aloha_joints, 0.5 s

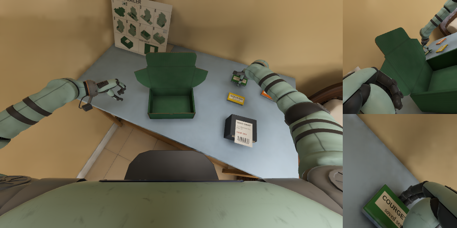R joints 49 48 -42 53 50 -57 65, 640 -441 762, 1 -3 -100, 88 -47 2, 63, tips 13 1 104, 18 76 105, 3 77 105. L joints 19 72 -25 117 113 -36 -18, 437 212 902, 9 -44 -89, -64 66 -39, 9, tips 13 -6 104, 16 -26 76, 5 -28 75. Torso joints 237. Base. Head 0 57. Camera 129 0 1339, 42 0 -91, 0 -100 0
[0.324, 1.254, -0.436, 2.034, 1.974, -0.625, -0.313, 0.11, 0.013, -0.006, 0.104, 0.016, -0.026, 0.076, 0.005, -0.028, 0.075, 0.863, 0.831, -0.729, 0.931, 0.872, -0.991, 1.138, 0.78, 0.013, 0.001, 0.104, 0.018, 0.076, 0.105, 0.003, 0.077, 0.105, 0.237, 0.000, 0.000, 0.000, 0.001, 1.000]

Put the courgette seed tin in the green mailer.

[0.325, 1.254, -0.437, 2.034, 1.974, -0.625, -0.312, 0.11, 0.013, -0.006, 0.104, 0.016, -0.026, 0.076, 0.005, -0.029, 0.075, 0.863, 0.830, -0.729, 0.930, 0.872, -0.990, 1.137, 0.50, 0.013, 0.004, 0.104, 0.018, 0.071, 0.105, 0.003, 0.068, 0.105, 0.237, 0.000, 0.000, 0.000, 0.001, 1.000]
